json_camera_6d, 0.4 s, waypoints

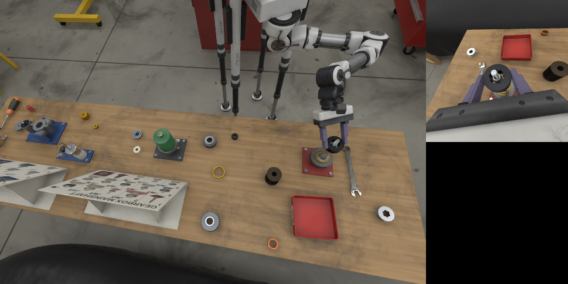R 421 2 751, 22 94 26, -97 23 1, 57. Base. Camera 1715, -10 -42 -90
{"arm": {"position": [0.421, 0.002, 0.751], "rotation": [0.045, 0.255, -0.966, -0.974, 0.226, 0.014], "gripper": 0.057}, "base": [0.000, 0.000, 0.000]}

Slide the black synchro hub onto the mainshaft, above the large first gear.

{"arm": {"position": [0.425, 0.019, 0.788], "rotation": [0.044, 0.254, -0.966, -0.974, 0.226, 0.015], "gripper": 0.047}, "base": [0.000, 0.000, 0.000]}
